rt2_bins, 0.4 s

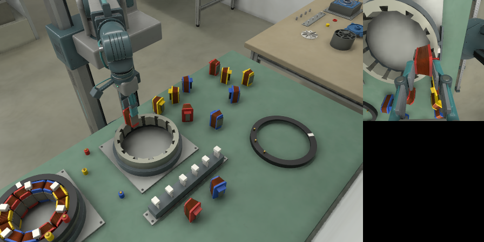R 479 -200 148, 0 0 -100, -100 0 0, 29. Base. Camera 1067 -514 767, -51 46 -73, 69 73 -1

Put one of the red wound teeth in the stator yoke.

0 127 128 114 128 128 128 251 128 128 128
